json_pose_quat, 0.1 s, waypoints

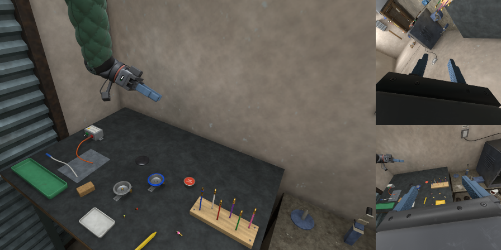R 636 -122 560, 53 78 -34, 83 -55 5, 110. L 633 482 420, 84 -31 -44, 13 91 -40, 50. Camera 648 -154 727, 12 83 -54, 99 -11 6
{"right": {"position": [0.636, -0.122, 0.560], "rotation": [0.255, -0.714, -0.401, -0.514], "gripper": 0.110}, "left": {"position": [0.633, 0.482, 0.420], "rotation": [0.488, -0.043, 0.847, -0.209], "gripper": 0.050}}

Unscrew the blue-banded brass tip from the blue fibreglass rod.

{"right": {"position": [0.636, -0.121, 0.560]}, "left": {"position": [0.666, 0.437, 0.343], "rotation": [0.430, -0.169, 0.847, -0.262]}}
